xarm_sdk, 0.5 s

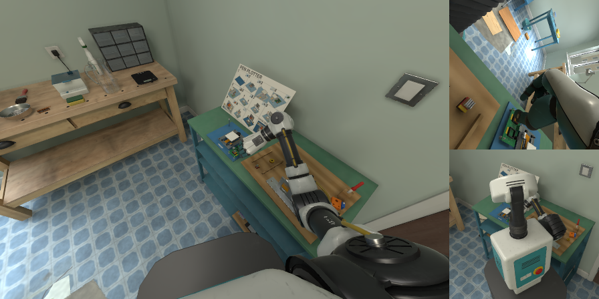R 499 -237 82, 38 23 -90, -40 91 6, 10, tips 15 29 124, 16 64 126, 6 44 74, -10 40 66, -21 39 60. Base. Head -15 48. Camera 82 -25 655, 62 -17 -76, -26 -97 0
arm.set_servo_cartesian([498.5, -236.7, 82.0, 175.9, 26.1, -158.0])
arm.set_gripper_position(87)
arm.move_thumb(14.9, 28.9, 124.2)
arm.move_index(15.5, 63.9, 125.6)
arm.move_middle(6.2, 43.6, 74.3)
arm.move_ring(-9.8, 39.9, 65.9)
arm.move_little(-21.0, 38.6, 59.7)
base.move(0.0, 0.0, 0.0)
head.move(-14.9, 48.0)

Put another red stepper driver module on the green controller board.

arm.set_servo_cartesian([498.5, -236.3, 81.7, 175.9, 26.1, -158.0])
arm.move_thumb(15.0, 28.7, 124.2)
arm.move_index(15.4, 64.1, 125.6)
arm.move_middle(6.6, 43.7, 73.5)
arm.move_ring(-9.8, 39.8, 66.2)
arm.move_little(-21.5, 38.7, 59.0)
base.move(-0.1, -1.6, -7.2)
